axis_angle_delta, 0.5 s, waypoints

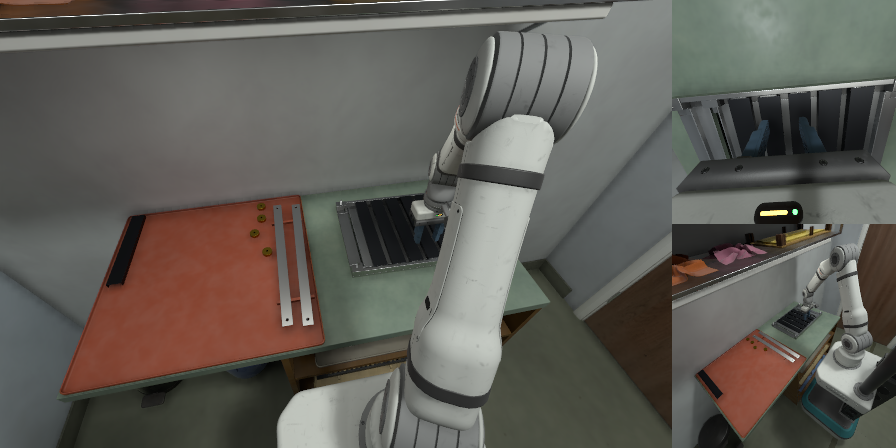R 480 -210 899, -3 0 -100, 3 100 0, 42. Base. Camera 2 135 1519, 67 -13 -73, -19 -98 0

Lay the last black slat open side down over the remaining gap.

position: 1.7 20.1 0.3; rotation: -0.01 -1.00 0.07 4.9
base: 0.0 0.0 0.0
